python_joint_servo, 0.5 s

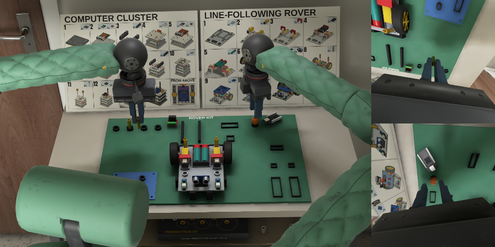R joints 106 40 -101 90 -79 89 -67, 861 -204 67, 0 0 -100, -90 -44 0, 30. L joints 108 40 -94 110 -75 93 -99, 703 103 122, 0 0 -100, -19 98 0, 8. Torso joints 468. Camera -556 -355 1190, 75 19 -64, 21 -98 -4
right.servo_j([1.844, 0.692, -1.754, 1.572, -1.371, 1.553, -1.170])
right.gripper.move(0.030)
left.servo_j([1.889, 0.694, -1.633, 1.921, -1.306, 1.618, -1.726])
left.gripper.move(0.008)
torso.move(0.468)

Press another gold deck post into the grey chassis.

left.servo_j([1.914, 0.530, -1.607, 2.020, -1.254, 1.567, -1.467])
left.gripper.move(0.000)
